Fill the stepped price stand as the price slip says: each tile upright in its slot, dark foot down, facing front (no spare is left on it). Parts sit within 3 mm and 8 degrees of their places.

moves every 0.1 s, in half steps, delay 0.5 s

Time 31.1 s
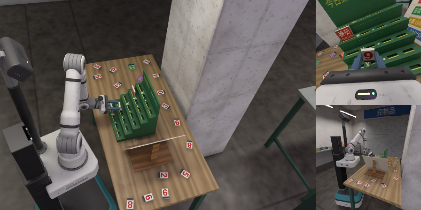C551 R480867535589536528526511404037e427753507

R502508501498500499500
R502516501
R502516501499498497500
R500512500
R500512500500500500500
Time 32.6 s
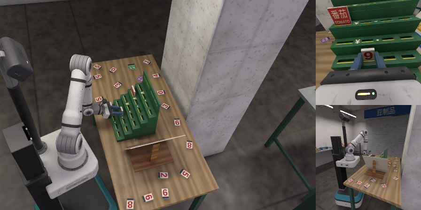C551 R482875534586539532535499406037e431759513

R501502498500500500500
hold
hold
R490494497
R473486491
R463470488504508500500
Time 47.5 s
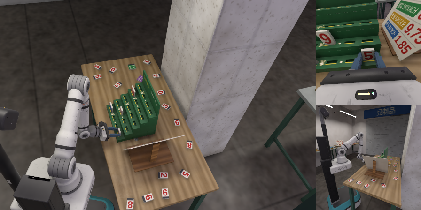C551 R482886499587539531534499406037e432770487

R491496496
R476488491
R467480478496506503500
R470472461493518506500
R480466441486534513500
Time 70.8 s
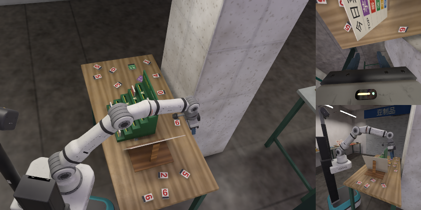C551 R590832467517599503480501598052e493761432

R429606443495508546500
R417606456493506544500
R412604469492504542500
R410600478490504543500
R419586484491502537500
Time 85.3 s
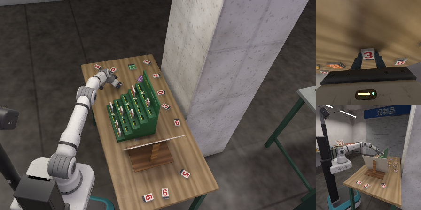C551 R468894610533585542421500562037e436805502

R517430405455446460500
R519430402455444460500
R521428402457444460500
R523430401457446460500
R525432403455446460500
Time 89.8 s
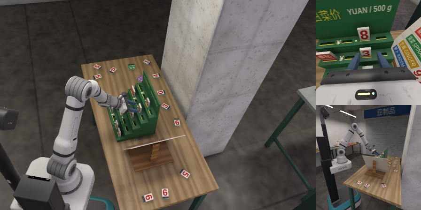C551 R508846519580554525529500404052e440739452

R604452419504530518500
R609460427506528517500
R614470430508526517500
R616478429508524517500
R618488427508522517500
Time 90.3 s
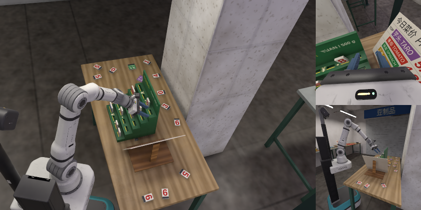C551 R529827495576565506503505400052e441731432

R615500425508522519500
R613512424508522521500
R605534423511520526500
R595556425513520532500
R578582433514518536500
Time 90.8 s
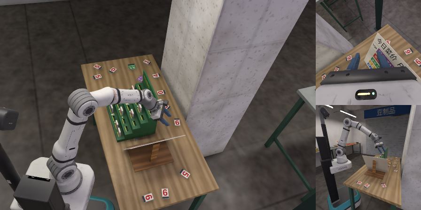C551 R560819475564577494478510403052e454734429

R559604441514514540500
R536620448515512542500
R517630454517510541500
R504634458517508542500
R494634462516506540500
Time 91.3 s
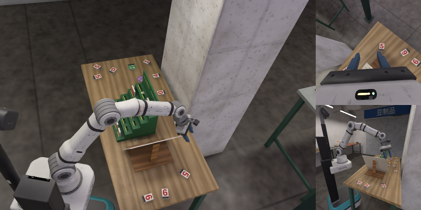C551 R585829457542590492459511410052e475744428

R489634466516504538500
R488626470515504536500
R489602476514504528500
R492574483510504518500
R494536493504502509500
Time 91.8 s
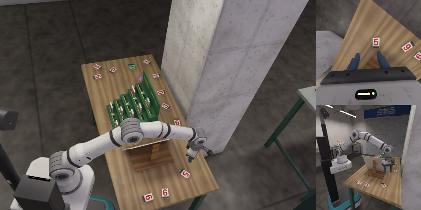C551 R591867443499600505446504416052e506775422

R500512498
R500500500
hold
R500502498
R497516496500500498500
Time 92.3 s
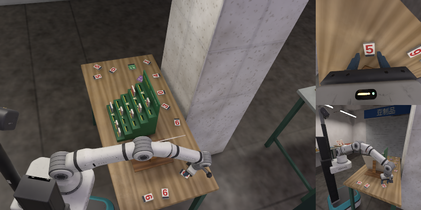C551 R589891437477596516443500418052e517797417

R497532496497498496500
R500532498
R500522500
R500510498
hold
R500500500
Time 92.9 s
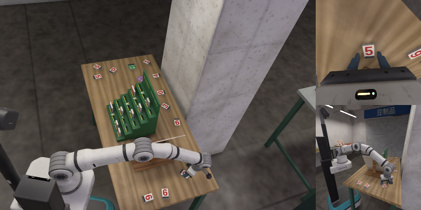C551 R588892436478596516443500418052e517798417

hold
R500500500500500500460
R500500500500500500460
R500500500500500500460
R500500500500500500460
R500500500500500500462
hold
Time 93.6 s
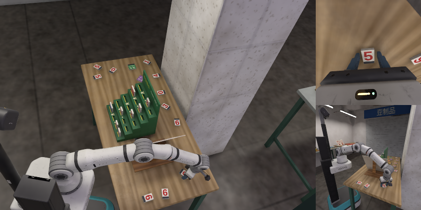C551 R588897436479597514444500417052e517800417

R500496500
R500480500
R498456500500500498500
R496426499490504492500
R489400498480506482500
R479382498474506473500
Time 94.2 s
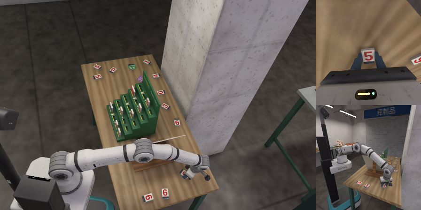C551 R588897436479597514444500417037e517800417

R471374498470504465500
R467372497472502463500
R461374500472498461500
R458374505474496461500
R457374509476492460500
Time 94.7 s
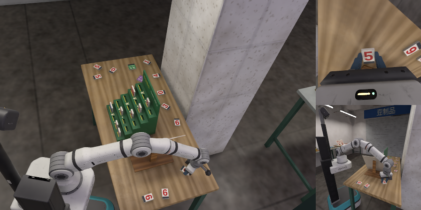C551 R587879436489599505441498419037e508777420

R454378514475488460500
R450384523476486460500
R442392536479482457500
R434406548481478457500
R425428560484472460500
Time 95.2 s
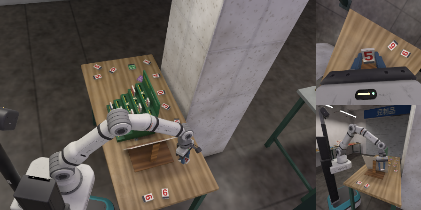C551 R577845436525595481441500419037e478745423

R419454574486468464500
R415482585489466467500
R415506591492466471500
R417530595495466476500
R422546596496466480500
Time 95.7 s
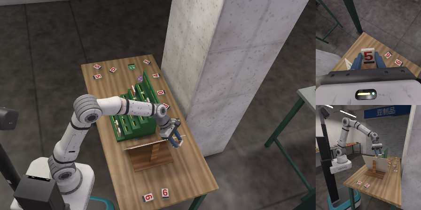C551 R561816446564572472457504410037e448731421

R429558594494468483500
R436568595497470484500
R442576598499468484500
R449578600499468484500
R460580602499468484500
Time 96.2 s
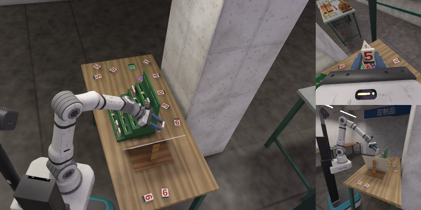C551 R540814467585551489485504401037e437728420

R471580598501470485500
R483568579502474487500
R493548555502482489500
R499526527
hold
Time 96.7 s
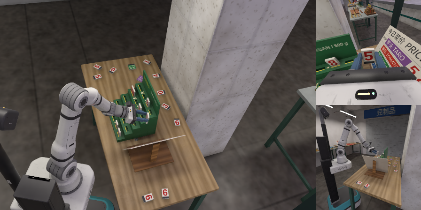C551 R521834496592535518518501402037e443737445

R502500500500498500500
hold
hold
R504504499
R504506499500500498500
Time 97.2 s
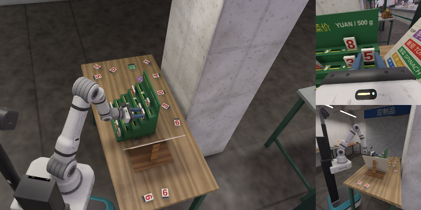C551 R517848512590527533534500406037e448746459

R504508499
R502508500500500498500
R500508500
R500512500
R500514500
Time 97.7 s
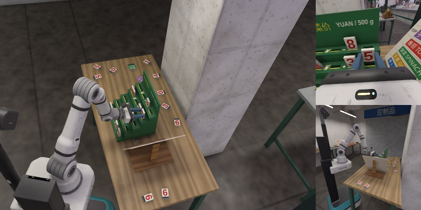C551 R518848512590527534535500406037e448747459

R500514500
R500518500
R502522500
R504512499
hold
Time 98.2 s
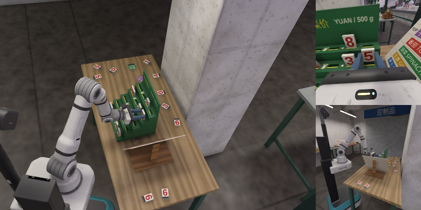C551 R518851512590526534535499406037e450749462

R502500500
hold
R502500500500500500515
hold
hold
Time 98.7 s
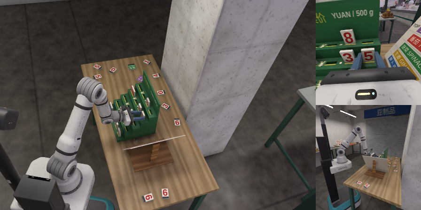C551 R518854512590526534535499407037e451751464

hold
R496498499
R482494493
R468488484502502500500
R469474470512512500500
R481460455524524497500
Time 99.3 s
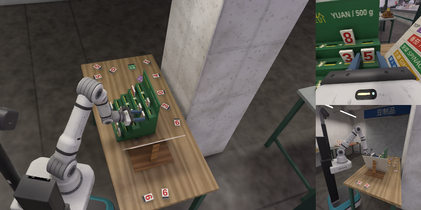C551 R518854512590526534535499406052e451751464

R499442435540538496500
R516430419552548493500
R524428409555552491500
R528430407557554490500
R529432404559556488500
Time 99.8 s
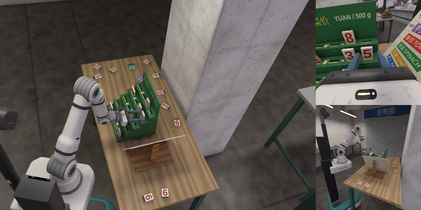C551 R512850507592524530530505405052e445747461

R531434404558556486500
R533438403558556486500
R533442403558556486500
R535450403559556488500
R540458404559556488500
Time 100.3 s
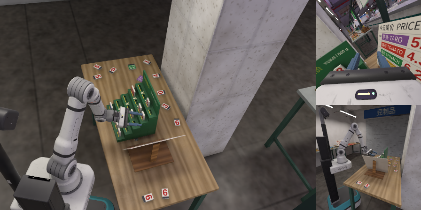C551 R517832484599511495490551414052e443740451

R542468404556556486500
R543478401556556486500
R543492401556556486500
R543504401556556486500
R545520403554556485500
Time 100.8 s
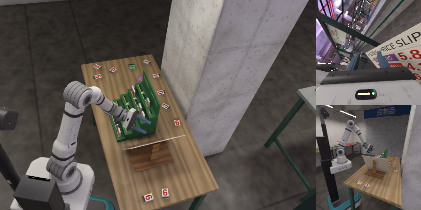C551 R525818461589514456467585460052e444735440

R545534403552558485500
R542548408550558484500
R542558414549556480500
R539572423546556476500
R535582432544558475500
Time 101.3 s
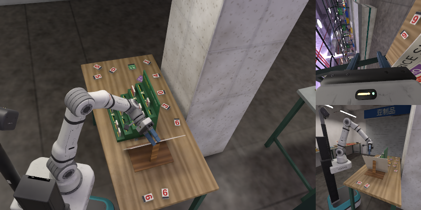C551 R539814432557540428477592533052e450732427

R532592445541560473500
R526600458539560472500
R521608473535562472500
R518612486531562473500
R513618502529562472500
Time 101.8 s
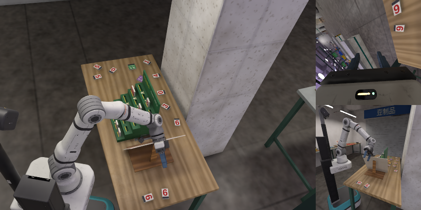C551 R550830408527566430522566571052e465737421

R509618513527562470500
R504616522523562473500
R503612526521560475500
R501590524516548478500
R500562520511534485500
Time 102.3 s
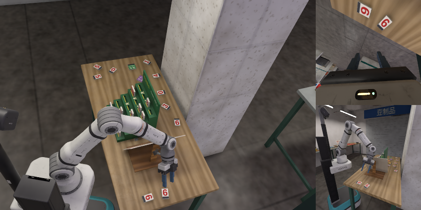C551 R556859399509583445576530558052e485749417

R498530513507518493500
hold
hold
hold
R500518500502498500500
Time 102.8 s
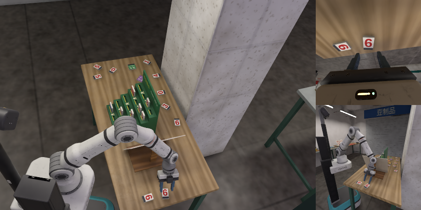C551 R557888405504591458599503514052e498762419

R498532500
R498532500
R500520502
R500510500
hold
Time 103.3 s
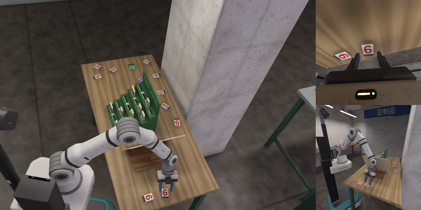C551 R557891406504591460600500509052e499764419

hold
hold
R500500500500500500460
R500500500500500500460
R500500500500500500460
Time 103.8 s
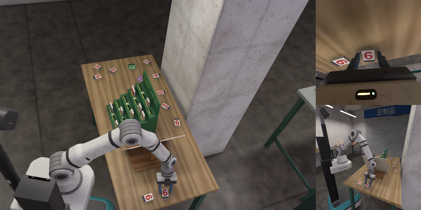C551 R557897406504592460600500510052e501767419

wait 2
R500498500500500500460
R500498500500500500461
hold
R500490500
R500470500
R501442494498490502500
